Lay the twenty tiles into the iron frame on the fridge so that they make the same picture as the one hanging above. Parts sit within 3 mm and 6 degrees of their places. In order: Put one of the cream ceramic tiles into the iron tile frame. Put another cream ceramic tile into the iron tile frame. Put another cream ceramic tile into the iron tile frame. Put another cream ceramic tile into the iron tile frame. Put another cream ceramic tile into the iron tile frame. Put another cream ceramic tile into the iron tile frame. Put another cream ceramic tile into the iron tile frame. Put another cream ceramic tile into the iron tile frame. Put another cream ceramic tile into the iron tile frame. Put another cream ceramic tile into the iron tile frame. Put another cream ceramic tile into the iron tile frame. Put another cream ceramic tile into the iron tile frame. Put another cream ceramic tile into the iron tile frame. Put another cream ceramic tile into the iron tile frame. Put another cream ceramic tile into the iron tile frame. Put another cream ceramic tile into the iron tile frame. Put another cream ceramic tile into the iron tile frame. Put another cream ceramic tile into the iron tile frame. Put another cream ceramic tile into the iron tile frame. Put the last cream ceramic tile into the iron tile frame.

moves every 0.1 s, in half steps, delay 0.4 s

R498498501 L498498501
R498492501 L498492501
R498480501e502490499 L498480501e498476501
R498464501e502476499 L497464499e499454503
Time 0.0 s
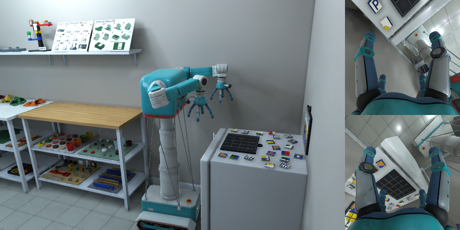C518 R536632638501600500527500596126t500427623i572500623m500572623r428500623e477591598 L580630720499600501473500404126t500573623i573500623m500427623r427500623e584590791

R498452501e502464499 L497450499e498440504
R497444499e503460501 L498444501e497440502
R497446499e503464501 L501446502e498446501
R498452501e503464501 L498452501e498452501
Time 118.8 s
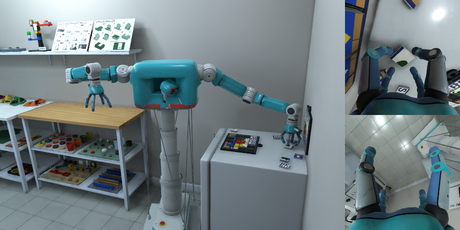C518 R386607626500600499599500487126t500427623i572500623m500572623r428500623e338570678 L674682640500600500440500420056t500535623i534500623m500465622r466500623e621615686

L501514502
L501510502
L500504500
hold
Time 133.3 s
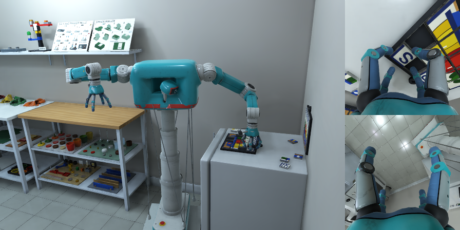C518 R386607626500600499599500487126t500427623i572500623m500572623r428500623e338570678 L613682631500600500406500535055t500534623i534500623m500466623r466500623e621612701

L582496433500514500500e500498422
L581496435499514498500e495498418
L576498438499514498500e491498416
L567498446500514500500e485498415
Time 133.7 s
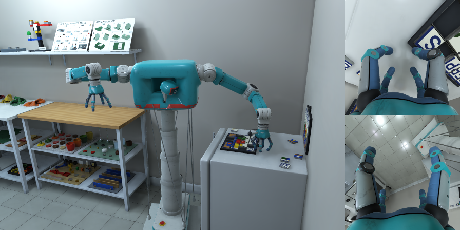C518 R386607626500600499599500487126t500427623i572500623m500572623r428500623e338570678 L627681620500600500410500544055t500534623i535500623m500466623r465500623e623611689

L549500462500510500500
L527502479
L512504493500502497500
hold
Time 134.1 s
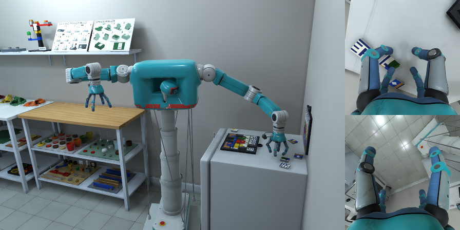C518 R386607626500600499599500487126t500427623i572500623m500572623r428500623e338570678 L644681605500600500416500554055t500534623i535500623m500466623r465500623e622610672

L501498502
hold
hold
hold
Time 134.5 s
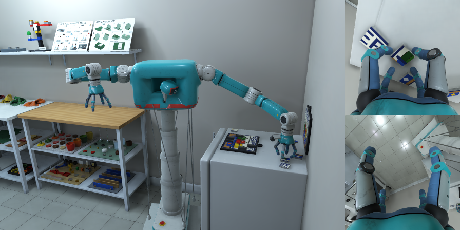C518 R386607626500600499599500487126t500427623i572500623m500572623r428500623e338570678 L652682599500600501418499558055t500534623i535500623m500466623r465500623e620610661

L504508505
L506520508
L502526506
L500522503
L501516502
L501510502
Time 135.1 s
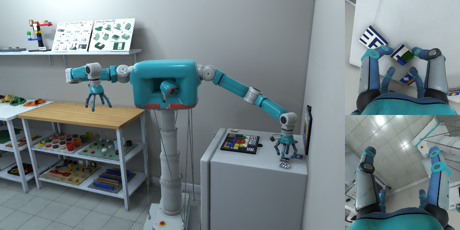C518 R386607626500600499599500487126t500427623i572500623m500572623r428500623e338570678 L652683600500600500418500558055t500534623i535500623m500466623r465500623e620610661

hold
hold
L500498500498502501500t500496500i496500500m500504500r504500500
Lt500495500i495500500m500505500r505500500
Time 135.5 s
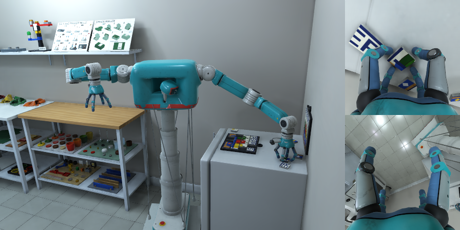C518 R386607626500600499599500487126t500427623i572500623m500572623r428500623e338570678 L652688600500600500418500558055t500534623i535500623m500466623r465500623e618612660

Lt500495500m500505500
Lt500495500i495500500m500505500r505500500
Lt500495500i495500500m500505500r505500500
Lt500495500i495500500m500505500r505500500
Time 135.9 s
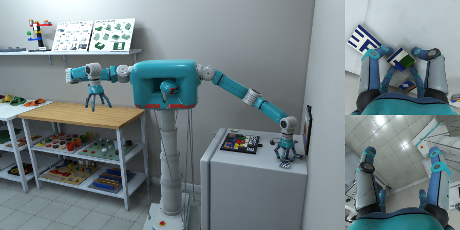C518 R386607626500600499599500487126t500427623i572500623m500572623r428500623e338570678 L652688601500600500419500558052t500532623i533500623m500467623r467500623e618612660

Lt500501500i501500500m500500499r505500500
L498498501t500497499i496500499m500505499r504500499
L498486501t500492497i489500496m500512496r509500496
L498472504500496500500t500488496i482500494m500518494r515500494
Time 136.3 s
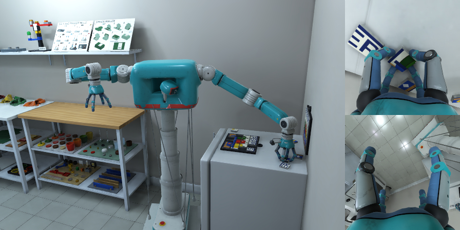C518 R386607626500600499599500487126t500427623i572500623m500572623r428500623e338570678 L653688600500600500419500558042t500527623i529500623m500471624r472500623e618612660

L495464516500482500500t500487495i482500493m500518493r516500493
L483468533500464500500
L471480558500440500500e517502581
L460492579501416502500r515500494e512510600
L456498587500404503500e504512606
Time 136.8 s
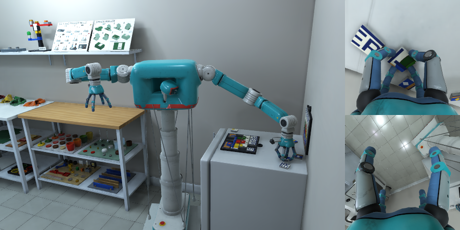C518 R386607626500600499599500487126t500427623i572500623m500572623r428500623e338570678 L652686601500600500418500558040t500526623i528500623m500473623r474500623e619611661

L455498588500402503500e496512602
L455498588501402502500e485514598
L453498587501402502500e477520594
L455498586500404500500e467522591
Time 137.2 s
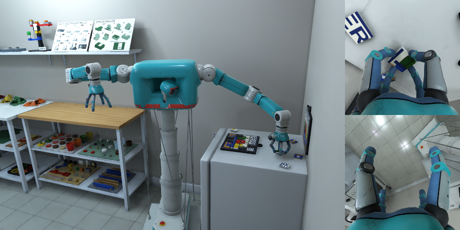C518 R386607626500600500599500487126t500427623i572500623m500572623r428500623e338570678 L647682612500600500402500519040t500526623i527500623m500473623r474500622e623611678

L455500586501404502500e459524590
L455498586501404502500e451526586
L455500586501402502500e439528585
L456500587501402502500e430528582
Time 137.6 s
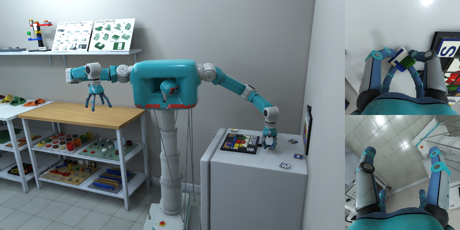C518 R386607626500600499599500487126t500427623i572500623m500572623r428500623e338570678 L637681631500600500414500450040t500526623i527500623m500473623r474500622e620614699

L456500587501404502500e422526579
L453500587500404500500e412524573
L455498586500404500500e403522568
L453498587501402502500e395518561
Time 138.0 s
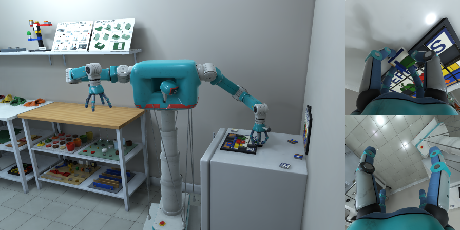C518 R386607626500600500599500487126t500427623i572500623m500572623r428500623e338570678 L627681649500600500468500405040t500526623i527500623m500473623r474500622e609620718

L455500586501406502500e391514552
L459500580501412502500e391508542
L464500571501420502500e399504530
L474500551500444500500
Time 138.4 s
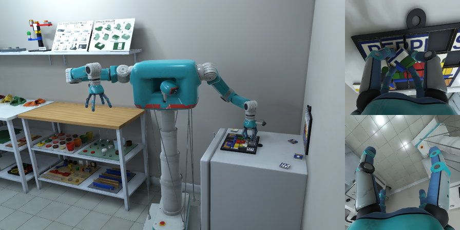C518 R386607626500600499599500487126t500427623i572500623m500572623r428500623e338570678 L617681668500600500539499408040t500526623i527500623m500473623r474500622e590625735

L484502528500468500500
L493502511501486502500
L500502503
hold
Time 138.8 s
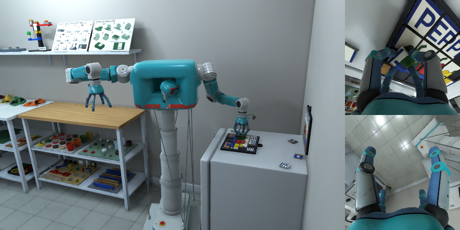C518 R386607626500600499599500487126t500427623i572500623m500572623r428500623e338570678 L608681685500600500587500451040t500526623i527500623m500473623r474500622e567627744

Lm501517493
Lm501517493
Lm501517493
Lm501517493
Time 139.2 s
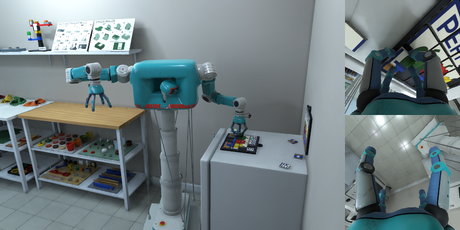C518 R386607626500600499599500487126t500427623i572500623m500572623r428500623e338570678 L606682689500600500594500465040t500526623i527500623m500473623r474500622e562627745

Lm501517493
Lm502517493
Lm502517493
Lm502517493
L502500493499500498500m502517493
L504504489m502517493
L504506492m502517493
L502504499m502517493
Lm502517493
Lm502517493
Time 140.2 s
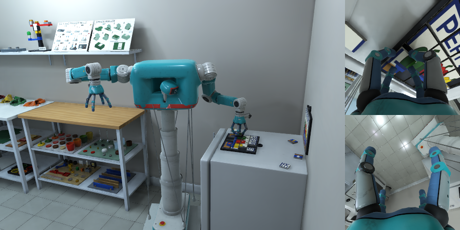C518 R386607626500600499599500487126t500427623i572500623m500572623r428500623e338570678 L606682688500600500593500464039t500526623i527500623m500473623r474500622e562627745

L500498500m502517493
Lm502517493
Lt500491496i487500495m502513495r511500496
L500500500t500497499i495500499m501505499r504500499
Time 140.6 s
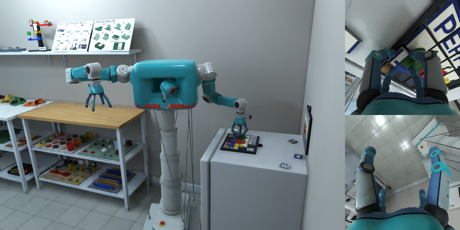C518 R386607626500600499599500487126t500427623i572500623m500572623r428500623e338570678 L607684687500600500593500464039t500526623i527500623m500473623r474500622e562628744

Lt500501500i501500500m500499500r499500500
L500500500t500502500i502500500m500498500r498500500
Lt500503500i503500500m500497500r497500500
Lt500504500i504500500m500495500r496500500
Lt500507500i505500500m500492500r494500500
L500492500t500507500m500492500
L500486503m500492501
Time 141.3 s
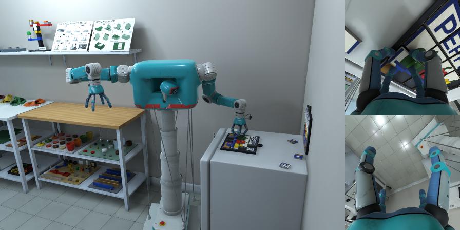C518 R386607626500600499599500487126t500427623i572500623m500572623r428500623e338570678 L607684687500600500593500464043t500528623i529500623m500472623r472500623e562628744

L501484517500502500500t500501500m500498500
L500486536500506500500t500499500m500501500
L499490557500510500500
L500494568500510500500e459470529
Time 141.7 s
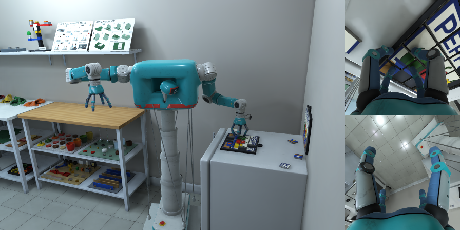C518 R386607626500600499599500487126t500427623i572500623m500572623r428500623e338570678 L607684687500600500593500464055t500535623i534500623m500466623r467500623e563628744

L500498556500508500500e457488513
L499498534e470498503
L498498514e486500501
hold
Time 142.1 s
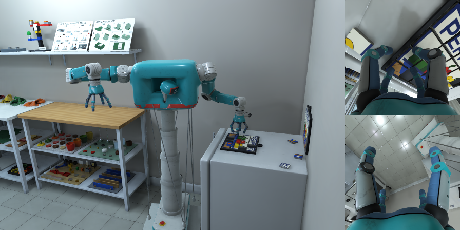C518 R386607626500600499599500487126t500427623i572500623m500572623r428500623e338570678 L607681694500600500592500460057t500535623i535500623m500464623r466500623e560623749

hold
L500500500
R500492500e500496500 Le500496497
R500482500e500488500 Le498490494
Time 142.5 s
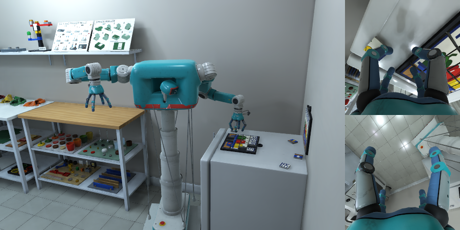C518 R386607626500600499599500487126t500427623i572500623m500572623r428500623e338570678 L606681703500600500590500457057t500535623i535500623m500465623r466500623e553621751

R500474500e500480500 Le497484492
R500470500e500476500 Le497482492
R501472502e500478500 Le497482492
R501476502e500484500 L500498500e497486492
R500486500e500492500 Le499492496
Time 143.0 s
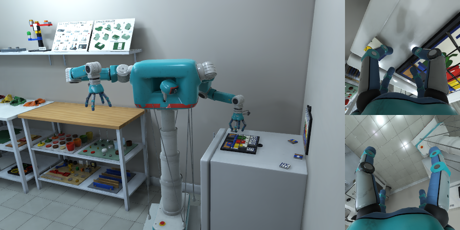C518 R386605626500600499599500487126t500427623i572500623m500572623r428500623e338569678 L606681703500600500590500457057t500535623i535500623m500465623r466500623e553620750

hold
hold
hold
L500496503
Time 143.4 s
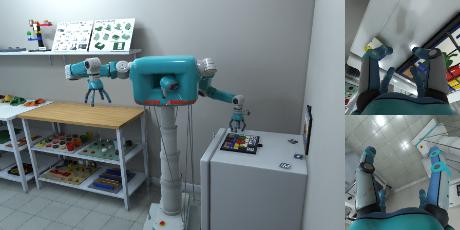C518 R386599626500600499599500487126t500427623i572500623m500572623r428500623e338564678 L606681703500600500590500457057t500535623i535500623m500465623r466500623e553616749

L501496517500504500500
L501496534500506500500
L500498556500508500500e473480514
L499500567500510500500e474468522
L499502557500508500500e487466523
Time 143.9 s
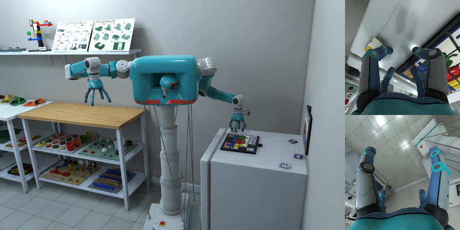C518 R386599626500600499599500487126t500427623i572500623m500572623r428500623e338564678 L606681703500600500590500457057t500535623i535500623m500465623r466500623e552616749

L501502534500506500500
L501502514
hold
hold
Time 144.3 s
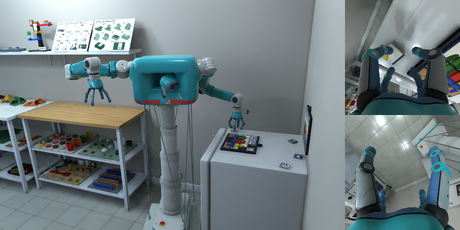C518 R386599626500600499599500487126t500427623i572500623m500572623r428500623e338564678 L606681713500600500588500452057t500535623i535500623m500465623r466500623e548611753

hold
hold
L494502499502498499500
L489506499e497496502
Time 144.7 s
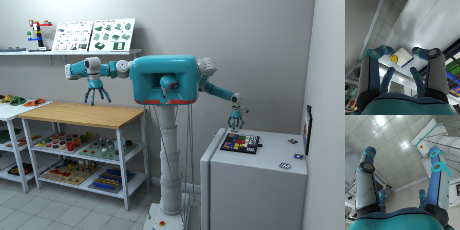C518 R386599626500600499599500487126t500427623i572500623m500572623r428500623e338564678 L606682718500600500586500450057t500535623i535500623m500465623r466500623e548608754

L490510497500498500500e502496503
L497512500
L502516499
L502516499
L500514500
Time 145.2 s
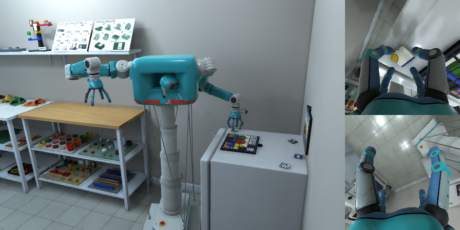C518 R386599626500600499599500487126t500427623i572500623m500572623r428500623e338564678 L605683718500600501587500450057t500535623i535500623m500465623r466500623e547608754

L500510500
L500504500
L500500500
hold
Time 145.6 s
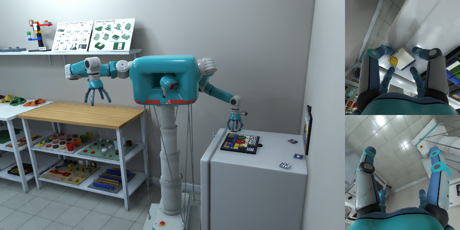C518 R386599626500600499599500487126t500427623i572500623m500572623r428500623e338564678 L605686718500600500587500451057t500535623i535500623m500465623r466500623e548608754

hold
L500498500t500495500i495500500m500505500r504500500
hold
Lt500495500i495500500r504500500
L500500500t500495500i495500500m500504500r504500500
Lt500495500i495500500m500504500r504500500
Lt500495500i495500500m500504500r504500500
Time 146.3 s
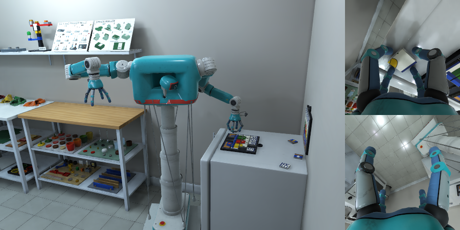C518 R386599626500600499599500487126t500427623i572500623m500572623r428500623e338564678 L605687718500600501587500451055t500534623i534500623m500466623r466500623e548609754

Lt500501500i495500500m500499500r502500500
L500498500t500497499i496500499m500504499r504500499
L500486500t500492497i490500496m500511496r510500496
L499474496t500488495i484500494m500517494r516500494
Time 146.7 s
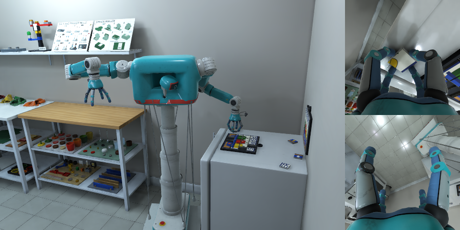C518 R386599626500600499599500487126t500427623i572500623m500572623r428500623e338564678 L605687718500600501587500451043t500527623i528500623m500471623r471500623e548609754

L499466483t500488496i484500494m500517494r517500494
L497466464500498500500t500489496e500514490
L498478436500496500500e501544469
L496490410500494500500e514558456
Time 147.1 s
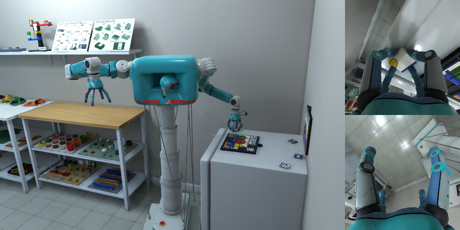C518 R386599626500600499599500487126t500427623i572500623m500572623r428500623e338564678 L605686718500600500587500451041t500526623i526500623m500472622r472500623e548609754

L495496400500494500500e528558455
L495498400500496500500e538550455
L495498400500496500500e548546455
L494498398500494500500
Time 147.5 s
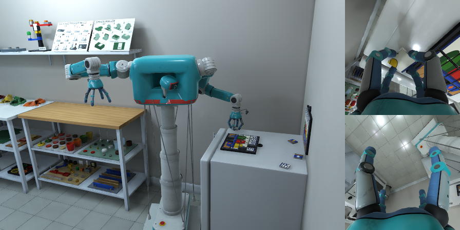C518 R386599626500600499599500487126t500427623i572500623m500572623r428500623e338564678 L604681707500600500588500453040t500526623i526500623m500472622r473500623e548612752

L494498398500494500500e555540447
L495496400498496501500e574524452
L495496400498496501500e593514453
L495498400500494500500e597508445
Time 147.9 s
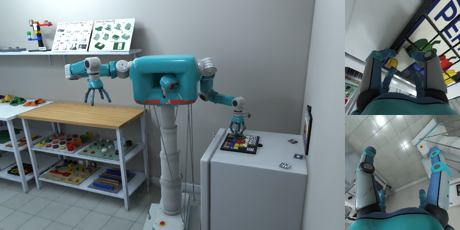C518 R386599626500600499599500487126t500427623i572500623m500572623r428500623e338564678 L603681685501600500590500456040t500526623i526500623m500472622r473500623e556623742

L495498400500494500500e595504436
L494496401500494500500e590500427
L493496407e579498426
L496496420498496501500e564494430
